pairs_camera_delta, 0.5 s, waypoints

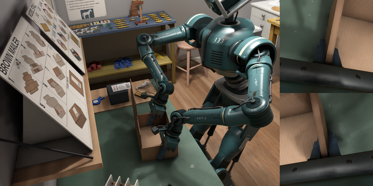R 47 149 1404, -37 82 44, -16 -52 84, 12. L 86 271 1200, -36 83 43, -12 -50 86, 9. Base. Camera 884, -9 -85 -52

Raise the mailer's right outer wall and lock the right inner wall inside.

R: position x=-4 y=-11 z=+26 rotation rx=-1.6 ry=-0.1 rz=+1.0 grip=-6 | L: position x=-2 y=-7 z=+23 rotation rx=-0.5 ry=-1.2 rz=+1.0 grip=-3 | base forward=+0 left=+0 turn_left=+0.0
